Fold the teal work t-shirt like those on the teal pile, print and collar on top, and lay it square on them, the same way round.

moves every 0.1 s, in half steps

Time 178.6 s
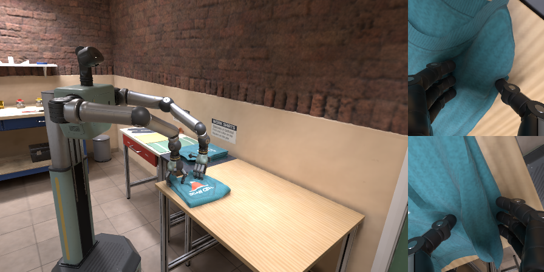C517 R464678586504600501402504483053t500465644i523535646m500536646r477536646e425568532 L500679608496599490541511590053t500534644i523465646m500464646r477465646e441572643

Rt500523494i500488498m500488498r500487498 L494504498t500478495i500513498m500513498r500513498
R500504500t500520495i500489498m500488498r500487498 L496504498t500482495i500512498m500513498r500513498
R500504500t500510498i500492499m500492499r500491499 L496504500t500490498m500510499r500510499
R500504500t500502501m500495500r500495500 L494504500t500499501i500503500m500504500r500505500
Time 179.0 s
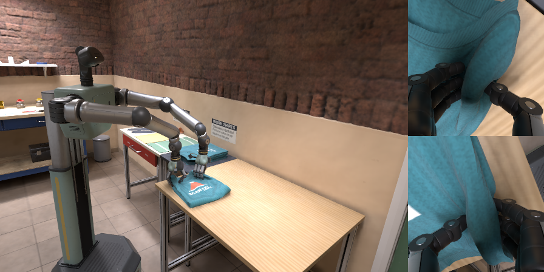C517 R464679586504600501402504483022t500483640i523523645m500523645r477523644e425568532 L500679607495599490541511590023t500516640i523476644m500476645r477475645e441573643

R500504500t500498502i500498501m500498501r500498501 Lt500508503i500498501m500499501r500500501
R502504500t500496503i500501501m500500501r500501502 L496504500t500514504i500495502m500496502r500497501
Rt500493503i500503501m500502501r500502502 Lt500511504i500497502m500498502r500499502
R502504498t500490503i500504501m500503501r500504502 L494506498t500509503
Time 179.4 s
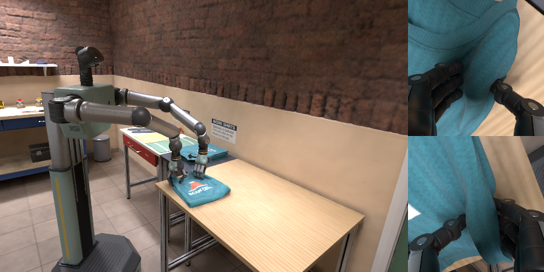C517 R465679586504600501402504483025t500480642i523524646m500523646r477523645e425568533 L500679607496599490541511590034t500526644i523474646m500474646r477474646e441573643

Rt500492503i500501501m500501501r500502501 Lt500502502i500500501r500500501
R502506500t500493503 L494508496t500501500
R504506500t500497502r500500501 L494506496t500492498i500504499m500503499r500504499
Rr500501501 L492506496t500484495i500508498m500508498r500508498
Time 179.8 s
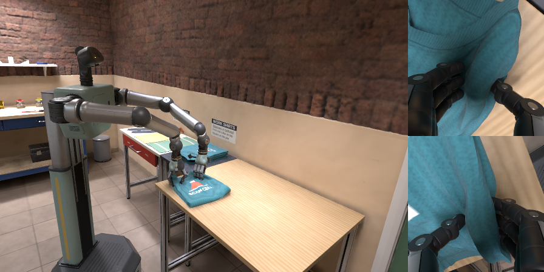C517 R465679586504600501402504483029t500477644i523525647m500524647r477524646e425568533 L500679607496599490541511590030t500524644i523477646m500477646r477476646e441573643

R504506498t500506499i500496499m500496499r500497500 L494506496t500479492i500510497m500510497r500510497
R504504498t500514496i500491498m500491498r500492499 L494506498t500482493i500509498m500509498r500509498
Rt500518493i500488497m500488497r500489497 L494504498t500488496i500507499m500508499r500509499
R500504500t500516493i500490497m500489497r500489497 Lt500492498i500506499m500507499
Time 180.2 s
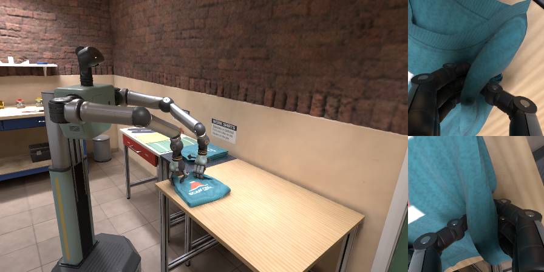C517 R466679586504600501402504483010t500489640i523516645m500516645r477517644e425568534 L499679605496599490541511590008t500508639i523485644m500483644r477484644e441573643

R500504500t500512495i500492498m500491498r500491498 L494506500i500506499m500508499r500508499
R500502500t500509497i500494499r500493499 L494506500t500492498i500506499m500508499
R502502500i500494499m500493498 L494504500t500492497i500506499m500509498r500508498
R502504500t500509497m500492498r500494499 L494506500t500491497i500506499m500509498
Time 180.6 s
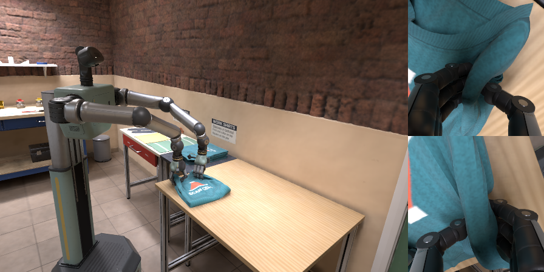C517 R467679586504600501402504483006t500491640i523513644m500515645r477514644e425569535 L499679605496599490541511590006t500508640i523488645m500484645r477487644e441572643

R502504500t500510497i500494499m500491498 L494506498t500490496r500507498
Rt500510496i500494498r500493498 Li500506498m500509498
R502506498i500493498m500490497 L494506498i500506498m500510498r500507499
Rt500511495r500492498 L494506498t500489495m500510497
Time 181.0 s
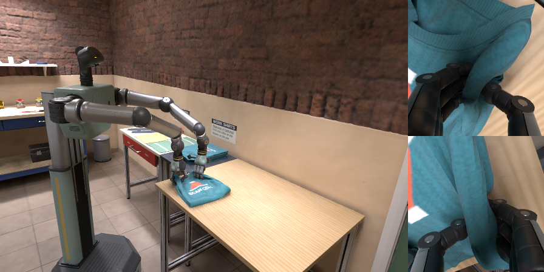C517 R468679586504600501402504483006t500492641i523512645m500515646r477513645e425569535 L499679605496599490541511590006t500508641i523488645m500485646r477488645e441572642

R502504500 L494506496i500506498r500507498
Ri500493498 Li500507498m500510497r500507498
hold
R500506498m500489497 L494506500t500488495
Lr500507498
R500504498t500512495 Lm500511497
hold
Ri500492497 Lt500487494i500507497
Rr500492497 Lm500511496r500507497
hold
Rm500488496
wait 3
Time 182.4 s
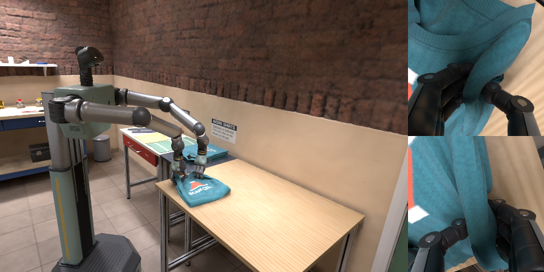C517 R468679586504600501402504483005t500492641i523512645m500515646r477513645e425569536 L499679604496599490541511590005t500508641i523489645m500485646r477489645e441572642

R500498498 L496498500
R498488496 L496490500
R498476496t500513494 L498478500
R498466496 L498466500
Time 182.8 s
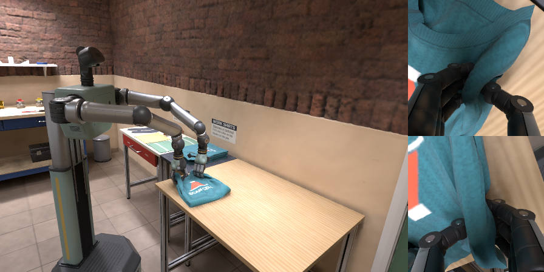C517 R468676586504600501402504483005t500492642i523511645m500515647r477512645e425567534 L499676604496599490541511590006t500508641i523490645m500485646r477490645e441571643

R496460494r500492498 L498458498m500512496r500507498
R496460494i500492497 L500458498
R496462494 L502460498
R498462492t500514493m500488496r500492497 L500464498t500487494
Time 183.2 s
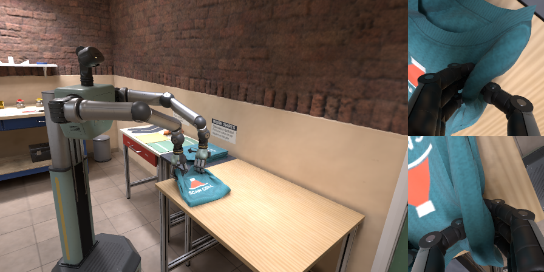C517 R468667585504600501402504483005t500492642i523511645m500515647r477511646e425561531 L500667604496599491541510590006t500508642i523490645m500484647r477491645e441565644

R500462492 L502462496i500507498
R498462492i500492497 L502462494
R498462490m500487495 L502462494m500513495r500507497
R498466490 L500464494m500514495
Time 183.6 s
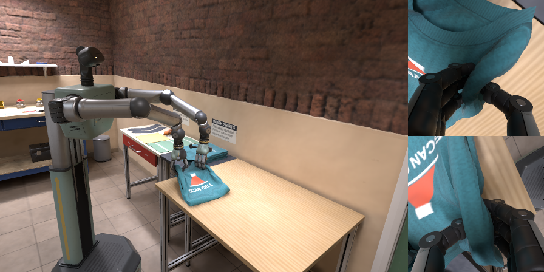C517 R469659583504600501402504483005t500492642i523510645m500515647r477511646e425556529 L501659603496599491541510590006t500508642i523491645m500484647r477491645e441561644

R500472492 L500472494t500486493i500507497
R498480494 L500480496
R498488496 L500488498
hold
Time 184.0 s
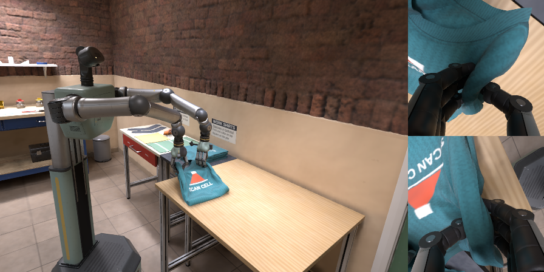C517 R469656582504600501402504483005t500492642i523510645m500515647r477511646e425554527 L502656602496599491541510591006t500507642i523491645m500484647r477491645e441559643

hold
hold
L494498500
hold
R496498498
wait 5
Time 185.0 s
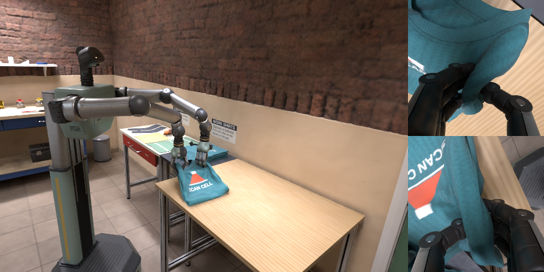C517 R469656582504600501402504483005t500492642i523510645m500515647r477511646e425553527 L502656602495599491541510590006t500507642i523491645m500484647r477491645e441559643

R498486494 L498486494
R500470488 L500470488
R503454480500498500500 L503452480500498500500
R505444474 L503442476500496500500
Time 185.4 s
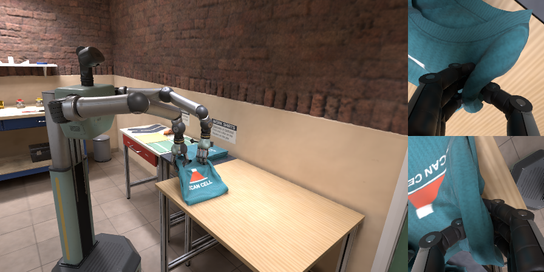C517 R470649579504600501402504482005t500492642i523510645m500514647r477511646e424550525 L503649599495599490540511591006t500507642i523491645m500484647r477491645e441556640

R505436472500496500500 L501436478500496498500
R503438472500494500500 L496438484500494498500
R505438472500492500500 L492436488500490500500
R503438472500488500500e488460486 L488436492500488500500
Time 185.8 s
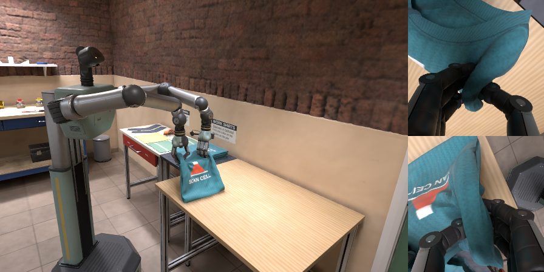C517 R471635573504600501403504477005t500492642i523510645m500514647r477511646e422542519 L503635595497599490535510593006t500507642i523491645m500484647r477491645e440549637

R503438472500484500500e486458488 L486440494500484500500
R503436472500484500500 L484438492500482500500r500507497e492464494
R501440474500482500500 L484440492500482500500e490460494
R499442478500478500500 L482440494500480500500e490462500
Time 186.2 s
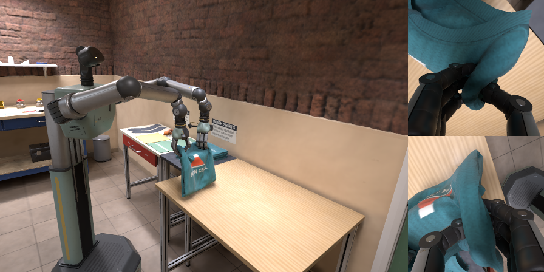C517 R472622567504600502407504464005t500492642i523510645m500514647r477511646e418532515 L501622594498599490523510597005t500507642i523491645m500484647r477491645e438540639

R494446482500476502500r500492497 L476446499500476500500e490464514
R492450486498474500500e482462502 L470452505500474500500e489462526
R492456490498474500500e480456505 L464456513500472500500e485458536
R490458492500474500500e482464506 L459458519498472500500e489464544
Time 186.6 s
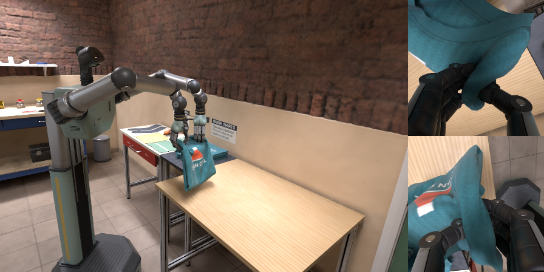C517 R471612564503600502416504446005t500492642i523510645m500514647r477510645e414523514 L495612595500599490503510599005t500507642i523491645m500484647r477491645e435530647

R492464494500472500500e488476504 L455466521498472500500e489476548
R494472496500474500500e492484504 L457472519500474502500e487478540
R496478498500474500500e494486508 L462478517500474502500e485476534
R498482498500472500500 L462482515500474500500e487482532
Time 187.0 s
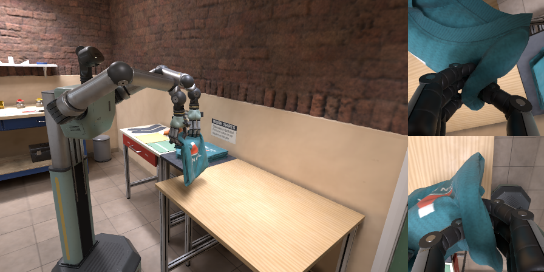C517 R471607564503600503429504430005t500492642i523510645m500514647r477510645e411518514 L486607599502599490482510598005t500507642i523491645m500484647r477491645e431524658

R496484502500472500500 L460484513500472500500e487486532
R494486504500474500500 L460484513500474500500e485482528
R492488504500474500500 L458488515500474500500e485486528
R494490504500474500500e502502504 L460490515500474500500
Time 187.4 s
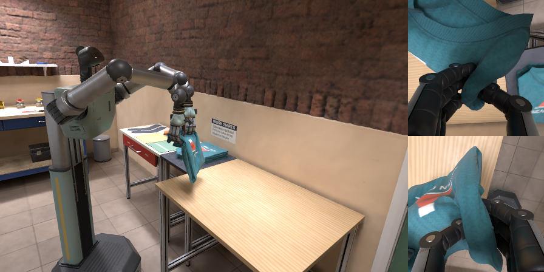C517 R470604565502600503444504417005t500492642i523510645m500514647r477510645e410516515 L478604602504599490463511592005t500507642i523492645m500484647r477492645e428520666

R494494504500478500500 L468494511500478502500
R496496504500486500500 L478496507500484502500
R496498502500492500500 L486498504500492500500
hold
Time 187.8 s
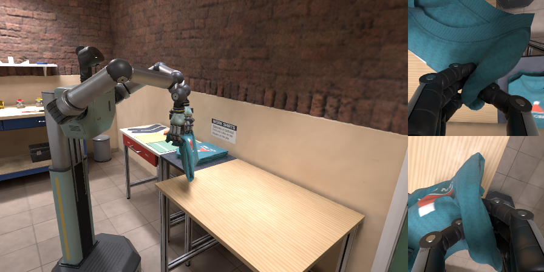C517 R470604566502600503453504412005t500492642i523510645m500514647r477510645e410516516 L474604604505599491454511588005t500507642i523492645m500484647r477492645e426520670

R496498498
hold
hold
hold
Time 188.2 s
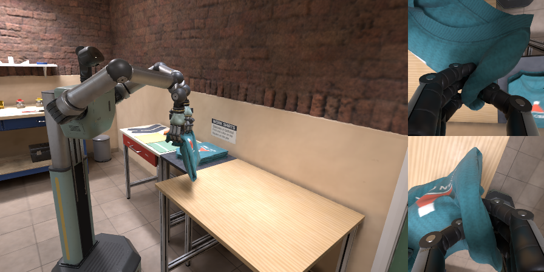C517 R470604565502600503453504412005t500492642i523510645m500514647r477510645e410515516 L474604604505599491454511588005t500507642i523492645m500484647r477492645e426520670

hold
hold
hold
hold
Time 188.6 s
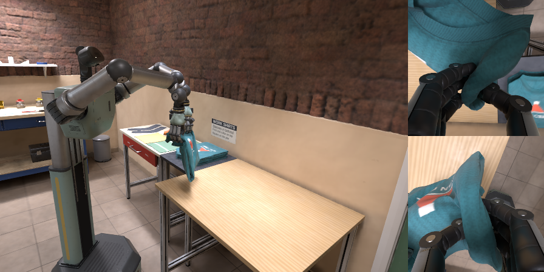C517 R470604565502600503452504412005t500492642i523510645m500514647r477510645e410515516 L474604604505599491454511588005t500507642i523492645m500484647r477492645e426520670

hold
hold
hold
hold
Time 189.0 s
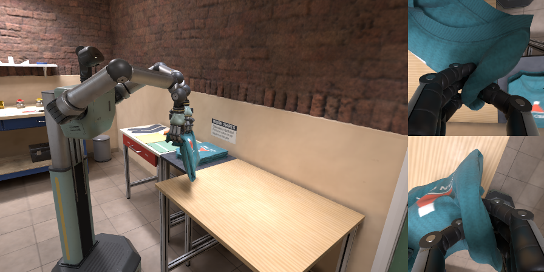C517 R470604565502600503452504412005t500492642i523510645m500514647r477510645e410515516 L474604604505599491454511588005t500507642i523492645m500484647r477492645e426520670

hold
hold
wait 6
B502502505
B506505515
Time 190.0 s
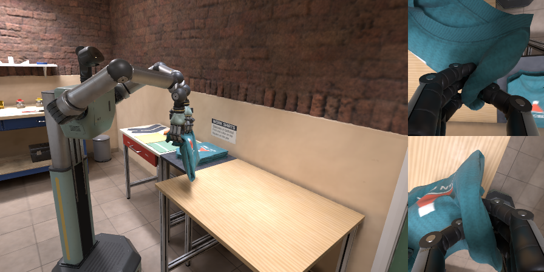C517 R470604567502600504453504412005t500492642i523510645m500514647r477510645e411516516 L474603605505599491453510588005t500507642i523492645m500484647r477492645e426520671

B511509527
L502502506 B516514540
Rt500514493 B521518550
B525521560
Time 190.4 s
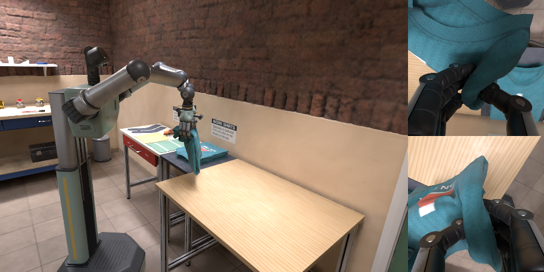C517 R481604591501600504465504406005t500492642i523510645m500514647r477510645e426516531 L480604630506599492442510581005t500507642i523492645m500484647r477492645e424520686

B528523567
B529525573
B530526575
B529526573
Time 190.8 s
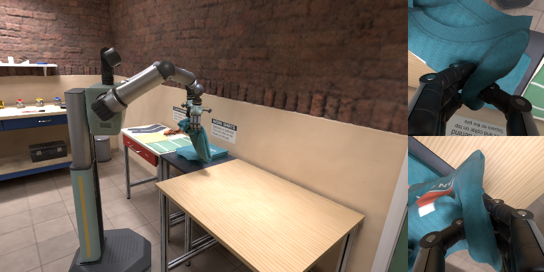C517 R491604635500600504487504401005t500492642i523510645m500514647r477510645e450516563 L482604672508599493426510566005t500507642i523492645m500484647r477492645e414520714

B529526571
B527525569
B524521561
Ri500493497r500493497 B521517552
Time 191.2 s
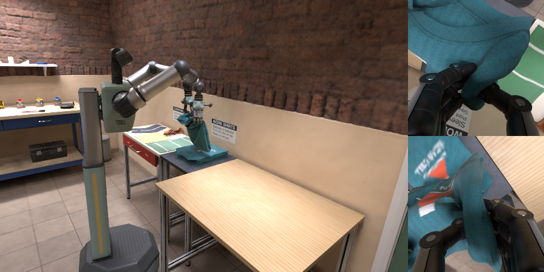C517 R491604675500600503506503400005t500492642i523509645m500514647r477509645e466515597 L475604710509599494414511551005t500506642i523492645m500484647r477492645e400520738

B517514541
B512510529
B506505515
hold
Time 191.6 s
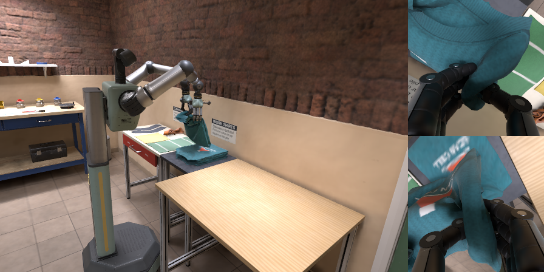C517 R489604690499600503514503401005t500492642i523509645m500514647r477509645e471515613 L470604724510599495411511544005t500506642i523492645m500484647r477492645e392520748

hold
hold
hold
hold
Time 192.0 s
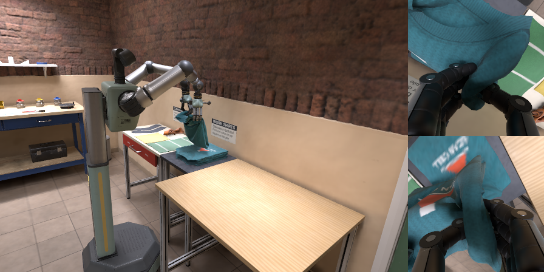C517 R489604688499600504514504401005t500492642i523509645m500514647r477509645e471515613 L470604722509599495411510544005t500506642i523492645m500484647r477492645e392520748

hold
hold
hold
hold
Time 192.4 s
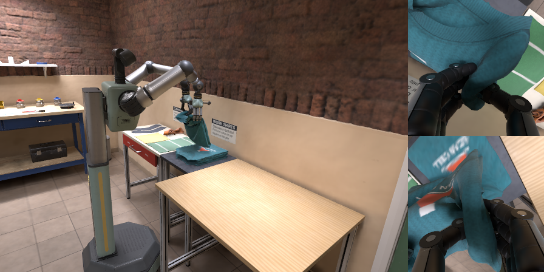C517 R489604689499600504514504401005t500492642i523509645m500514647r477509645e471515613 L470604723509599495411511544005t500506642i523492645m500484647r477492645e392520748

hold
hold
hold
hold
